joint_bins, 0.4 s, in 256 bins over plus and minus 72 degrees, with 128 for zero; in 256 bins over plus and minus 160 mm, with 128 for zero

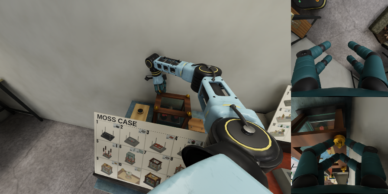R joints 81 57 -88 62 78 -101 62, 484 -492 208, -29 -20 -94, 54 -84 1, 18, tips 18 -17 131, 19 17 131, -19 5 127, -19 -5 127. L joints 123 76 -121 103 -82 89 109, 444 393 297, 1 0 -100, 10 100 0, 36, tips 19 26 131, 19 -26 131, -19 -26 131, -19 26 131. Torso joints 792. Base. Head -39 44. Camera 118 -51 696, 56 -45 -70, -62 -78 0

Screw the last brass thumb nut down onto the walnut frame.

128 133 126 141 121 132 114 11 128 110 138 128 155 145 128 145 140 128 111 140 128 128 128 128 128 128 128 81 128 128 128 128 128 128 128 128 128 128 128 128 128 128 128 128 128 128
